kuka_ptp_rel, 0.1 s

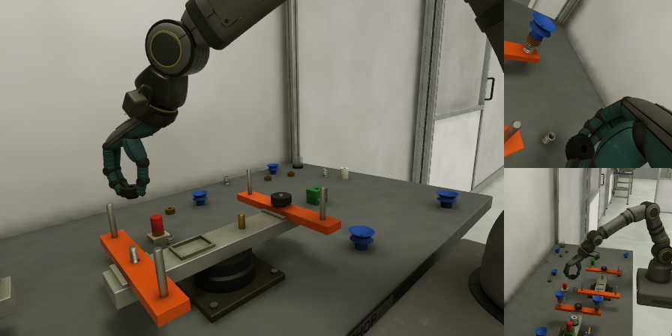R joints -18 20 14 99 -14 26 13, 506 261 124, 0 1 -100, 89 45 1, 24, tips 13 20 104, 18 57 105, 3 57 106. Torso joints 519. Base. Camera 58 380 247, 76 -61 -23, -63 -77 -6

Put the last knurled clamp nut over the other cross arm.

PTP_REL {A1 -3.55, A2 -3.30, A3 -0.38, A4 2.33, A5 -3.48, A6 2.30, A7 7.31}
GRIP(9.7)
